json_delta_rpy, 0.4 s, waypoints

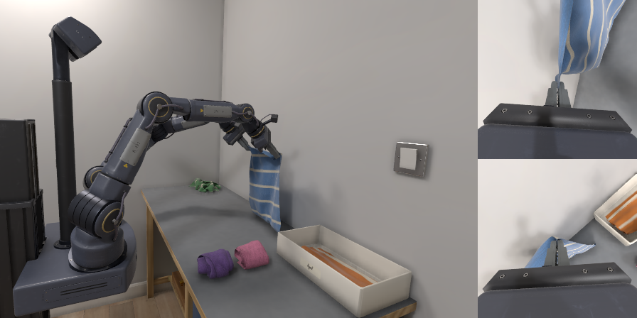R 699 -127 1098, 72 2 -69, -45 -75 -49, 2. L 704 126 1098, 71 0 -70, -70 0 -71, 2. Base. Camera 83 -1029 1231, 44 89 -14, 90 -44 4

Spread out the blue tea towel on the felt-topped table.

{"right": {"position": {"x": -42.8, "y": -0.3, "z": -40.2}, "rotation": {"roll": -1.2, "pitch": 5.0, "yaw": 2.6}, "grip": 0.01}, "left": {"position": {"x": -43.3, "y": 0.0, "z": -39.8}, "rotation": {"roll": 0.0, "pitch": 5.5, "yaw": 0.0}, "grip": 0.00}, "base": {"forward": 0.0, "left": 0.1, "turn_left": 0.0}}
